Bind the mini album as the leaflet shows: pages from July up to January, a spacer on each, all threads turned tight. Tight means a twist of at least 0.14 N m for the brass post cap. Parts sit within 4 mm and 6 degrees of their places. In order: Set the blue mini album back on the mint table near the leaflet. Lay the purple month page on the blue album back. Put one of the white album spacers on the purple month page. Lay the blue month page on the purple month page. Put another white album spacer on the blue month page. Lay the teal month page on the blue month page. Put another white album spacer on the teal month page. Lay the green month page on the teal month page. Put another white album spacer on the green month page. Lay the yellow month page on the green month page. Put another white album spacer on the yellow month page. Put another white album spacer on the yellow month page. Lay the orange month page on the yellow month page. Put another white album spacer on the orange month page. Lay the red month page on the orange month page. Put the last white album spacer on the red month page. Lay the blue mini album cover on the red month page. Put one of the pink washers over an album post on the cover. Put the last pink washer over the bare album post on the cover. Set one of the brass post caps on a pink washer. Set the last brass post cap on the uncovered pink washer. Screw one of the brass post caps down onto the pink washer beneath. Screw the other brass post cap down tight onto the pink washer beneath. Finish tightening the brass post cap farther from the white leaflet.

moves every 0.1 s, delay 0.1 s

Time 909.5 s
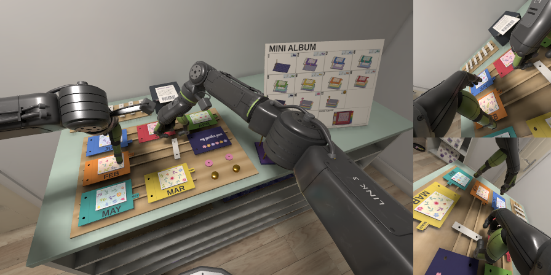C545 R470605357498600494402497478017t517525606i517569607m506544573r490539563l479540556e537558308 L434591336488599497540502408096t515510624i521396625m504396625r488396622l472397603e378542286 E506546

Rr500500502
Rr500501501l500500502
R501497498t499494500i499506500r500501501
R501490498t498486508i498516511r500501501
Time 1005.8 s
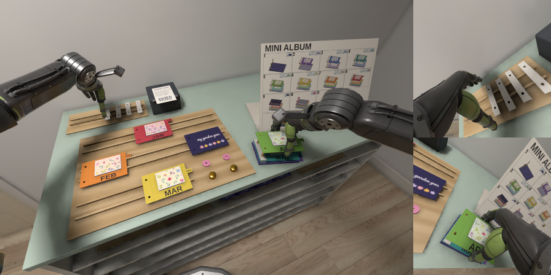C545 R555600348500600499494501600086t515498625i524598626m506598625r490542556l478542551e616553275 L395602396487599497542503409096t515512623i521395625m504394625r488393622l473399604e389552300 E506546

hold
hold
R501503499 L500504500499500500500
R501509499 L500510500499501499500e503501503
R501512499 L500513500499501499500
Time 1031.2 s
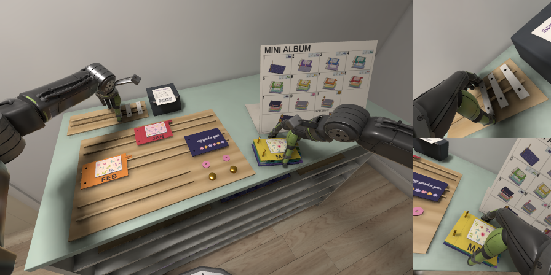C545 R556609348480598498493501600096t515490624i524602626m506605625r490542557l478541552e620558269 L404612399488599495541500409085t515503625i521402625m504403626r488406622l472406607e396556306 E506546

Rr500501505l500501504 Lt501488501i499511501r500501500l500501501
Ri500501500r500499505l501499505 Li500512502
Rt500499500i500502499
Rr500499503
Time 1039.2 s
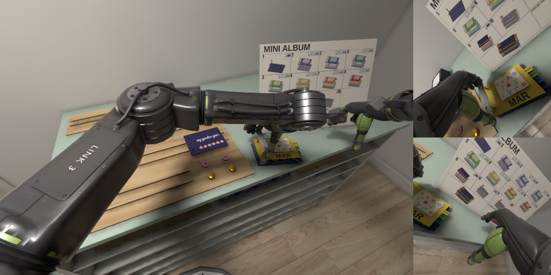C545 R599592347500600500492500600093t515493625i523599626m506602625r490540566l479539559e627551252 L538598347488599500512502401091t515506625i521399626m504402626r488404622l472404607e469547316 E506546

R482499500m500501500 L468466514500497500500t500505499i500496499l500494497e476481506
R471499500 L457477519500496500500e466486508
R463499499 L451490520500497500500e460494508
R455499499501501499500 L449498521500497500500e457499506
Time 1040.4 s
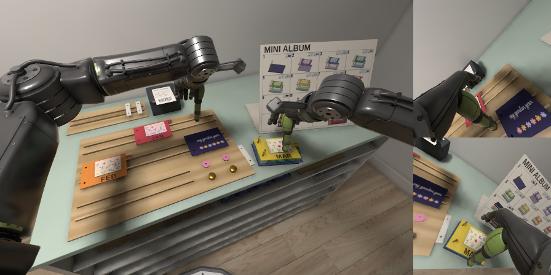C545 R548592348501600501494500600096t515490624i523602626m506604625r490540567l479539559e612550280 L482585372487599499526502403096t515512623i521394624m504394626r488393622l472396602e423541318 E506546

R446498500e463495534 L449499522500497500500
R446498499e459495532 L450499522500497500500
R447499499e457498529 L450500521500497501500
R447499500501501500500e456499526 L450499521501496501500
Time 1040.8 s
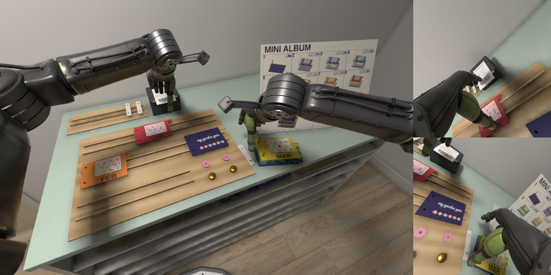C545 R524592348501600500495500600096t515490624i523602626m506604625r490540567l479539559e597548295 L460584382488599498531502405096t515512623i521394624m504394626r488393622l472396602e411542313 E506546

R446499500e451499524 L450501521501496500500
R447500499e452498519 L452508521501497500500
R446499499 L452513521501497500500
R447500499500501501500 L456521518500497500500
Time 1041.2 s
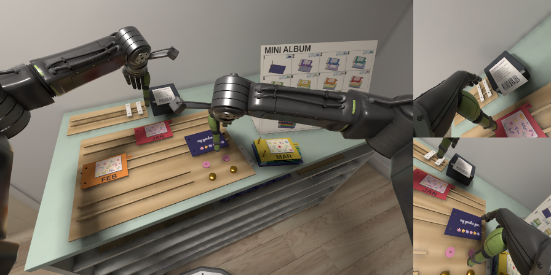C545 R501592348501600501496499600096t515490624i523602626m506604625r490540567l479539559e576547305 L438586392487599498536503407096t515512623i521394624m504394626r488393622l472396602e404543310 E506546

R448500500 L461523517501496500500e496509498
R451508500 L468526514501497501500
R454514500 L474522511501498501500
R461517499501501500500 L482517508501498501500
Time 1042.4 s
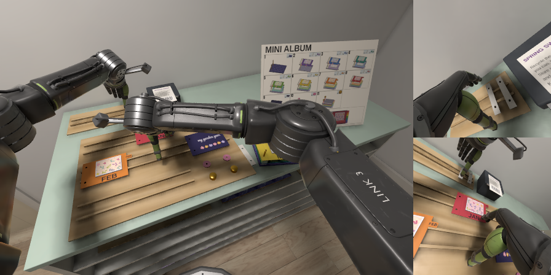C545 R461603349501600501498499600096t515490624i523602626m506604625r490540567l479539559e537552308 L414603403487599497542503409096t515512623i521394624m504394626r488393622l472396602e403551309 E506546

hold
L502498499
R502499499 L502498498
L502498498
hold
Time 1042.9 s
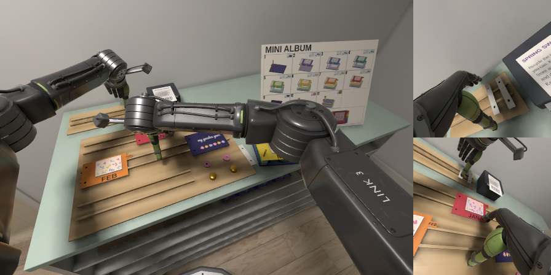C546 R461603349501600501498499600096t515490624i523602626m506604625r490540567l479539559e537552308 L414603403487599497542503409096t515512623i521394624m504394626r488393622l472396602e403551309 E506546

hold
B500500504
B500500516
R501498498 B500500533
B500500548
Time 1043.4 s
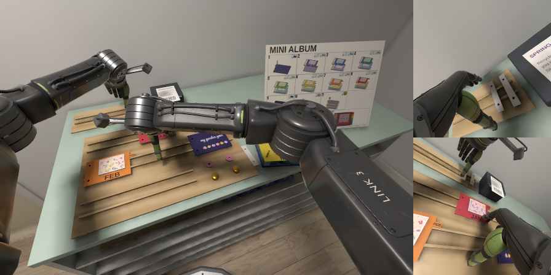C546 R461603349501600501498499600096t515490624i523602626m506604625r490540567l479539559e538553307 L414603403486599497542503409096t515512623i521394624m504394626r488393622l472396602e403551310 E506546

B500500559
B500500565
B500500565
B500500560
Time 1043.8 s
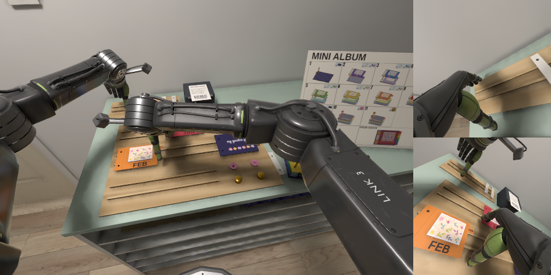C546 R461603349501600501498499600096t515490624i523602626m506604625r490540567l479539559e540552307 L414603403487599497542503409096t515512623i521394624m504394626r488393622l472396602e405551312 E506546

B500500550
B500500537
B500500520
hold
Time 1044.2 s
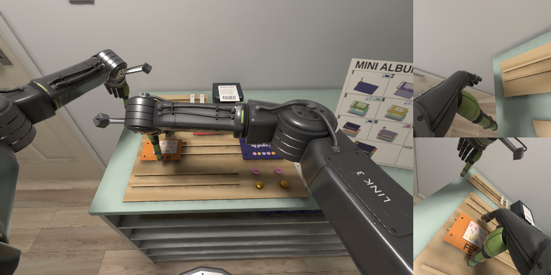C545 R462603349501600501498499600096t515490624i523602626m506604625r490540567l479539559e538552308 L414603403487599497542503409096t515512623i521394624m504394626r488393622l472396602e403551310 E506546

hold
hold
hold
R500499499
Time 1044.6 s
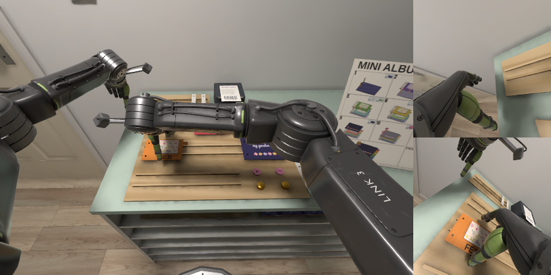C546 R462603349501600501498499600096t515490624i523602626m506604625r490540567l479539559e537552308 L414603403487599497542503409096t515512623i521394624m504394626r488393622l472396602e403551309 E506546

hold
hold
R503504501
R504510502
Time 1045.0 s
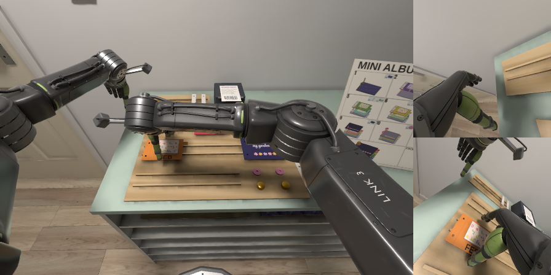C545 R462603349501600501498499600096t515490624i523602626m506604625r490540567l479539559e538552308 L414603403487599497542503409096t515512623i521394624m504394626r488393622l472396602e403551309 E506546

R503514502
R502515501500500501500
R501513499
R501509499
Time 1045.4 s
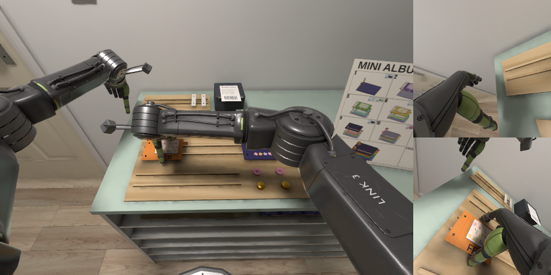C546 R462610350500600501498499600096t515490624i523602626m506604625r490540567l479539559e538556308 L414603403487599497542503409096t515512623i521394624m504394626r488393622l472396602e403551309 E506546

R501504499e499508499
hold
hold
hold
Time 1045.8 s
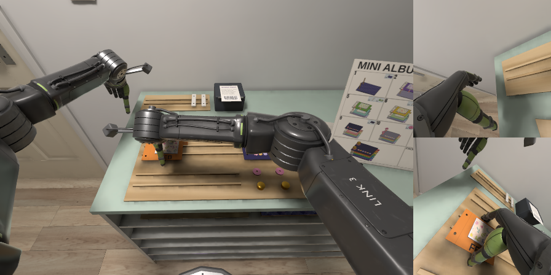C545 R462612350500600501498499600096t515490624i523602626m506604625r490540567l479539559e538559308 L414603403487599497542503409096t515512623i521394624m504394626r488393622l472396602e403551310 E506546

hold
Rt500507501i500496500m500494500
Rt500513501i500490500m500488500
Rm500488500
Rt500501500i500502499m500501500r500500499
Rt500506502m500502500r500500498l500500499
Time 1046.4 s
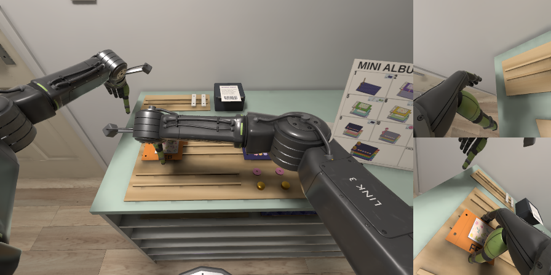C545 R462612350500600501498499600087t515495624i523596626m506597625r490540567l479539559e538559308 L414603403487599497542503409096t515512623i521394624m504394626r488393622l472396602e403551310 E506546

Rt500511503i500500502m500500501r500500497l501500497
R501498499t500512502m500496500r500500497
R501492499t501512501i500495501m500493500r500500497
R502484500m500492500r500500497l501500497
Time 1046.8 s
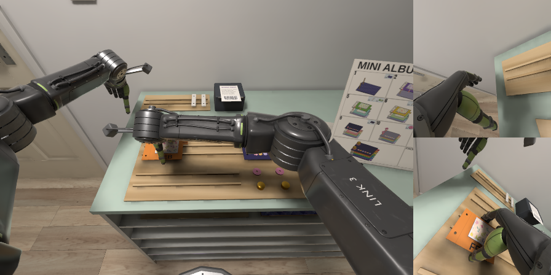C545 R462612350500600501498499600087t515498626i524600626m506600625r490540564l479539557e538559308 L414603403487599497542503409096t515512623i521394624m504394626r488393622l472396602e403551310 E506546

R504474499r500500497
R510467498t500510501r500500497
R523468498r500500497l500500498
R536472498e533485504
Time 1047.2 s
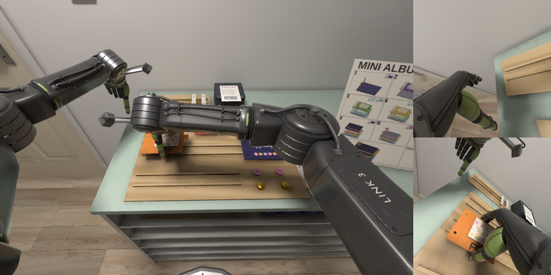C546 R464602350500600501498499600086t516498625i524599626m506599625r490540560l480539554e541554309 L414603403487599497542503409096t515512623i521394624m504394626r488393622l472396602e403551309 E506546

R545483498500499500500e544490501
R551493498r500501498l500501499e548498499
R553499497e549502494
R552499497e549502492
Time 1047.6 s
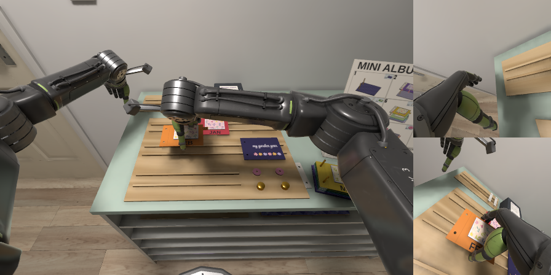C546 R483595349500600501497499600086t515498625i524599626m506599625r491540558l479539553e559551309 L414603403487599497542503409096t515512623i521394624m504394626r488393622l472396602e403552309 E506546

R552499497t499510501r499501499l500501499e549503488
R552498497500499500500e548501485
R553499497e547501481
R553499498r500502499l500501499e545501478
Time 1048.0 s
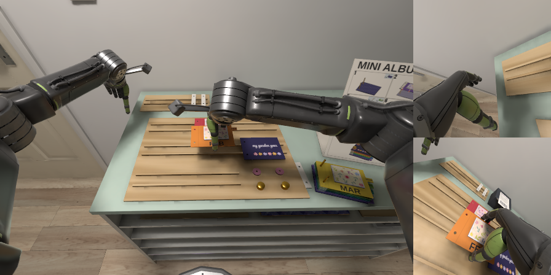C546 R505594348500600502496498600086t515498625i524599626m506599625r490541557l478541552e581551304 L414603403487599497542503409096t515512623i521394624m504394626r488393622l472396602e402551309 E506546

R553499497e542501475
R553499497e540502472
R552499498499499500500e539503469
R552500498e536502467
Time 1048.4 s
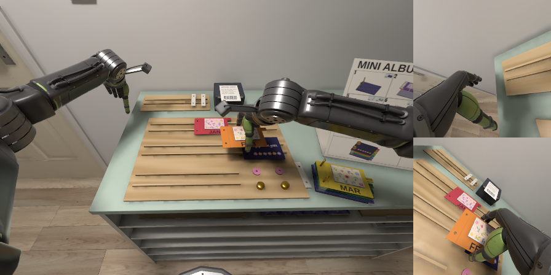C545 R528594348500600502496498600086t515498625i524599626m506599625r490543556l478542551e600551292 L414602403487599497542503409096t515512623i521394624m504394626r488393622l472396602e402551309 E506546

R551499497e533499466
R548499497
R542499498
R535499498
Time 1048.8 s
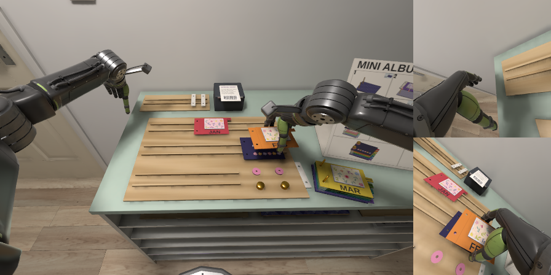C545 R550594347500600501495499600086t515498625i524599626m506599625r490543556l478542551e615552278 L414603403487599497542503409096t515512623i521394624m504394626r488393622l472396602e402551309 E506546

R526499498
R518499499
R509499499
hold
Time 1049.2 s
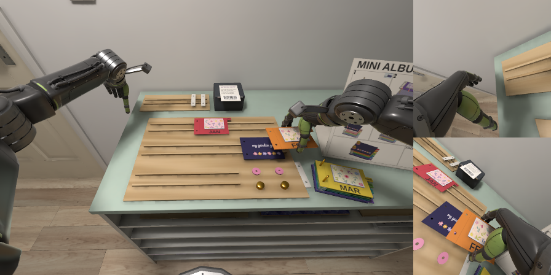C545 R563594346500600501495499600086t515498625i524599626m506599625r490543556l478542551e620552269 L414602403487599497542503409096t515512623i521394624m504394626r488393622l472396602e402551310 E506546

hold
hold
R500499500500499500500
B500500499
R500499499 B500500491
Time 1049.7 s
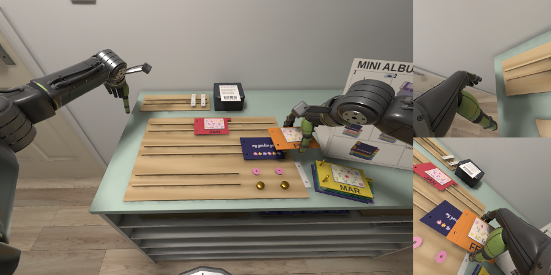C545 R563594346500600501495499600086t515498625i524599626m506599625r490543556l478542551e620552269 L414602403487599497542503409096t515512623i521394624m504394626r488393622l472396602e402551310 E506546

B500500475
B500500458
B500500445
B500500438
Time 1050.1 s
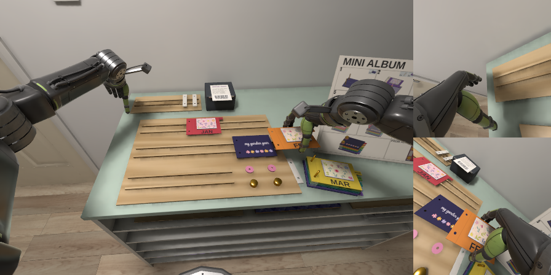C545 R563594346500600501494499600086t515498625i524599626m506599625r490543556l478542551e621552269 L414603403487599497542503409096t515512623i521394624m504394626r488393622l472396602e402551310 E506546

B500500435
B500500438
B500500446
Rt501510501m500493501 B500500458
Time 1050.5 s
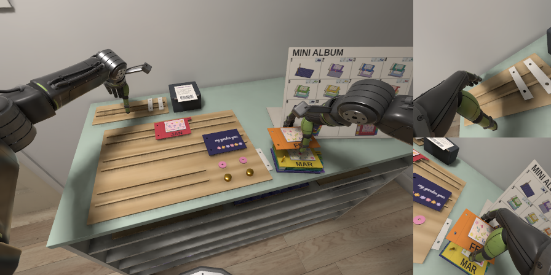C545 R563594346500600501494499600086t515498625i524599626m506599625r490543556l478542551e620552269 L414602403487599497542503409096t515512623i521394624m504394626r488393622l472396602e402551310 E506546

B500500474
hold
hold
hold
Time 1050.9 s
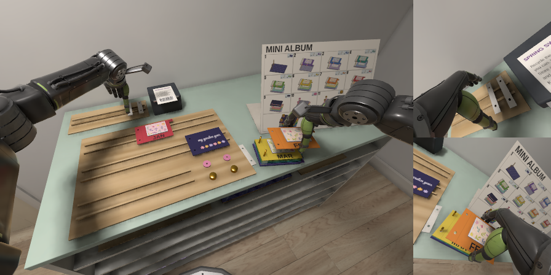C545 R563594346499600501494499600086t515498625i524599626m506599626r490543556l478542551e620552269 L414602403486599497542503409096t515512623i521394624m504394626r488393622l472396602e402551310 E506546

hold
hold
R506500501 L502503502500501499500
R512501502 L503509504499502499500
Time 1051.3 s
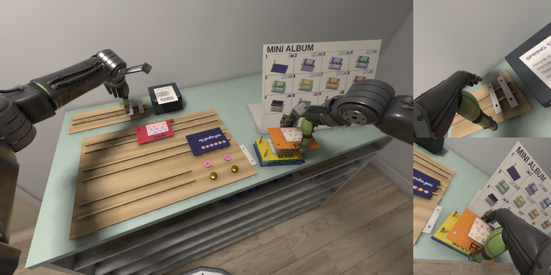C545 R563594346500600501494499600086t516498625i524599626m506599626r490543556l478542551e620552269 L414602403487599497542503409096t515512623i521394624m504394626r488393622l472396602e402551310 E506546

R519502504 L503513504499502499500
R523503506 L501515502
R528504507 L500513500500501499500
R530505507500499499500 L500509499
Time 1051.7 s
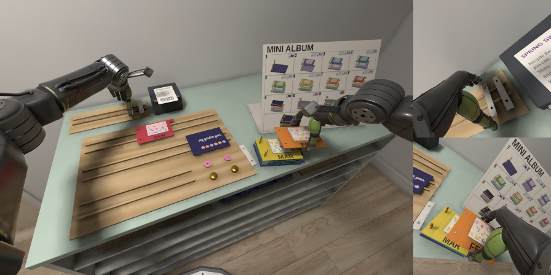C545 R571595348500600501495499600086t516498625i524599626m506599626r490543556l478542551e622553265 L415608405488599496540501408096t515512623i521394624m504394626r488393622l472396602e404554311 E506546

R533505508
R533504509
R533504508 L500499499
R532505508501499500500t499510501
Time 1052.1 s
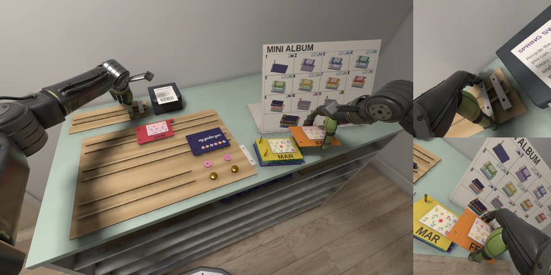C545 R585598352501600501494500600086t516498625i524599626m506599626r490543556l478542551e624554261 L415611405489599496539501408096t515512623i521394624m504394626r488393622l472396602e404556311 E506546

R527504507
R523503505500500499500
R517502504
R512501503
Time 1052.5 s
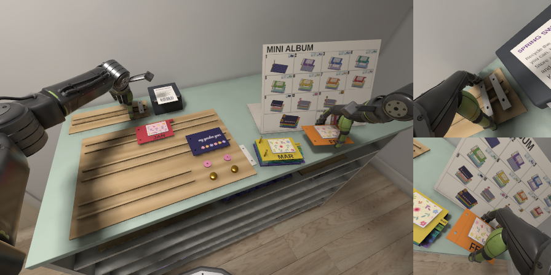C545 R597600356501600501493499600086t515498625i524599626m506599626r490543556l478542551e625555259 L415611405488599496539501408096t515512623i521394624m504394626r488393622l472396602e404556311 E506546

R506499501e500496501
hold
hold
hold
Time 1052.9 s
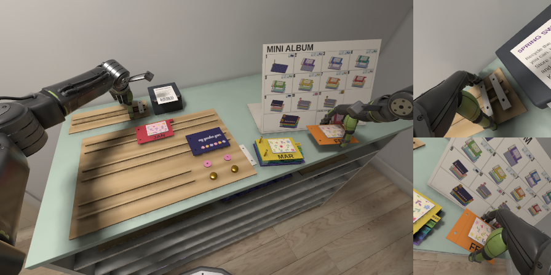C545 R601600357501600501493499600086t515498625i524599626m506599626r490543556l478542551e625554259 L415611405488599496539501408096t515512623i521394624m504394626r488393622l472396602e404556311 E506546

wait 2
R499499499 L499499499
R498499500
R498499500
R499499499
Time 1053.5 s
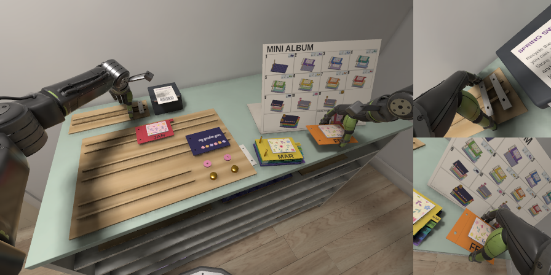C545 R600601357501600501493499600086t515498625i524599626m506599626r490543556l478542551e625554260 L415611405488599496539501408096t515512623i521394624m504394626r488393622l472396602e404556311 E506546

L499499499
hold
Lt500484502i500512502m500512500r500512500l500508504
hold
Lt500491501i500513501m500511500r500511500l500507504
Lt500499500i500500501m500498499r500503500
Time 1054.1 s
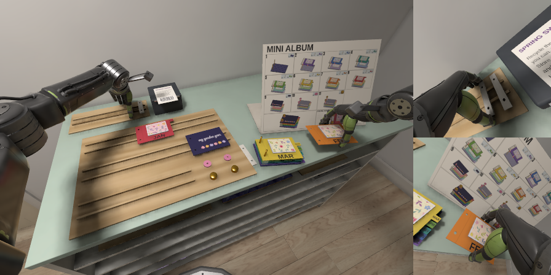C545 R600601357501600501493499600086t515498625i524599626m506599626r490543556l478542551e625554260 L414611405488599496539501408086t515503624i521401626m504403626r488403622l472402605e404556311 E506546

Lt500493501i500503501m500497500
Lt501485502i500505501m500498500
L500495499t501485502i499508501m500502500
L500487499t501486501i499510501m500503500r500501500l500501501
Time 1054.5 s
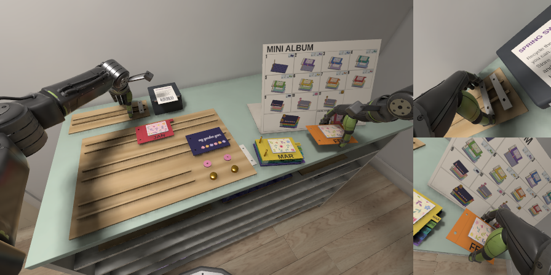C545 R601601357501600501493499600086t515498625i524599626m506599626r490543556l478542551e625554260 L414611405488599496539501408085t515502624i521400626m504402625r488406622l472404607e404556311 E506546

L501476499i499513502m500503500
L503466497
L510460494500502500500e499480499
L519458490500503500500
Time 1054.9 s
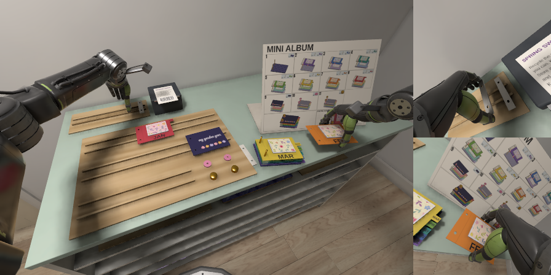C545 R601601357501600501493499600086t515498625i524599626m506599626r490543556l478542551e625554260 L415601404488599496540501408082t515500625i521400625m504405625r488406622l472407608e403552310 E506546

L529461485500503500500
L538471480500503500500
L545483477499503500500
L548492476499503500500
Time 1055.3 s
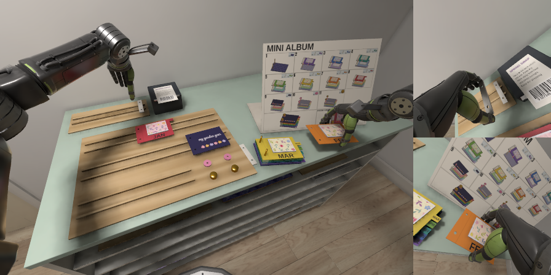C545 R601600357501600501493499600086t515498625i524599626m506599626r490543556l478542551e625554260 L428585398488599497535502406082t515500625i521400625m504406625r488406622l472407608e403543310 E506546

L549497476500503500500e510495505
L549499475500503500500e514494507
L549499475499503500500
L549500475499503500500
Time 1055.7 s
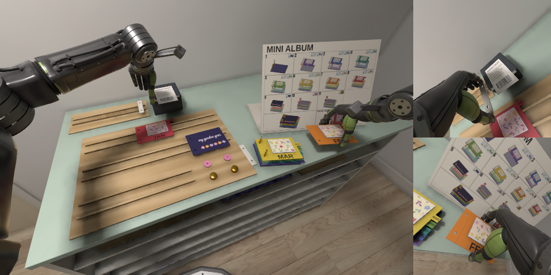C545 R600601357501600501493499600086t515498625i524599626m506599626r490543556l478542551e625554260 L449584388488599498531502405082t515500625i521400625m504406625r488406622l472407608e407542312 E506546

L549498475500503500500
L549499475499503500500
L548499475499503499500e528496509
L548499475500503499500e530494508
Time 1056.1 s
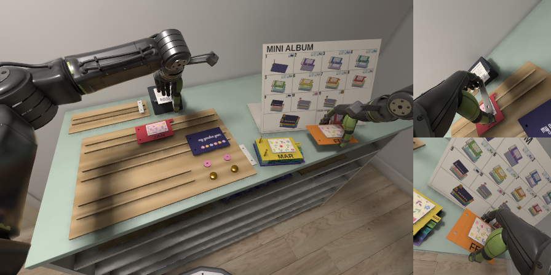C545 R600601357501600501493499600086t515498625i524599626m506599626r490543556l478542551e624554260 L471584378487599498527501404082t515500625i521400625m504406625r488406622l472407608e416541316 E506546

L548499475500503500500
L548499475499503500500
L549499476499503500500
L548499476500503500500
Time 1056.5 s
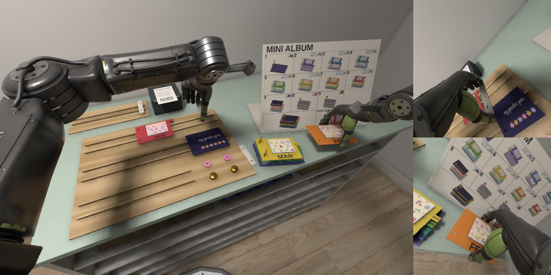C545 R600601357501600501493499600086t515498625i524599626m506599626r490543556l478542551e624554260 L493584367488599498522501403082t515500625i521400625m504406625r488406622l472407608e430540319 E506546

L548500475500503499500e542499501
L547502476500503499500e541497498
L547506476500503500500
L545511477500503500500
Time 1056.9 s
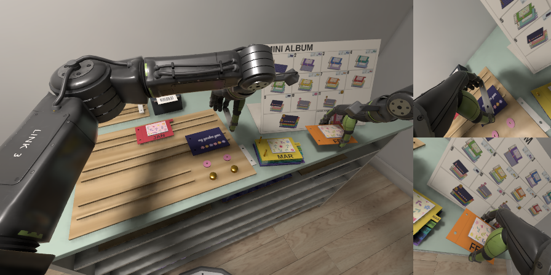C545 R600601357501600501493499600086t515498625i524599626m506599626r490543556l478542551e624554260 L514585357488599499518501402082t515500625i521400625m504406625r488406622l472407608e448539319 E506546

L540516480500503499500
L532519483500503499500
L523517487
L516514491500501500500
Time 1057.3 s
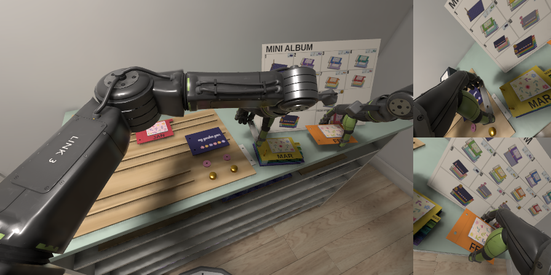C545 R600601357501600501493499600086t515498625i524599626m506599626r490543556l478542551e624554260 L532592348488599499514501401082t515500625i521400625m504406625r488406622l472407608e464543317 E506546

L509508494
hold
hold
hold
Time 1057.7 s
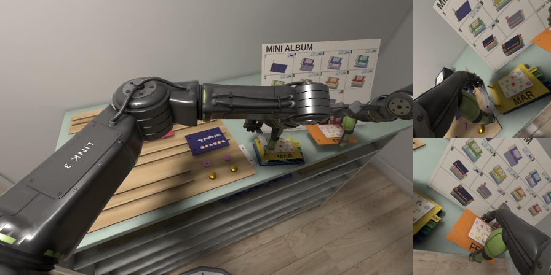C545 R600601357501600501493499600086t515498625i524599626m506599626r490543556l478542551e624554260 L537596346488599499513501401082t515500625i521400625m504406625r488406622l472407608e469546316 E506546

hold
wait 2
Rt501510501i499496501m501494500
hold
hold
